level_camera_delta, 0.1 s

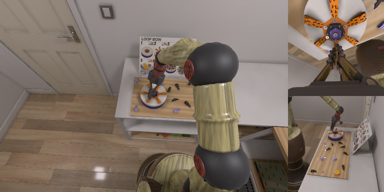R 42 738 433, -22 92 -33, 84 0 -55, 0. Base. Camera 849, 0 86 50, 100 0 0

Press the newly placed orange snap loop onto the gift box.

R501506501494500503501
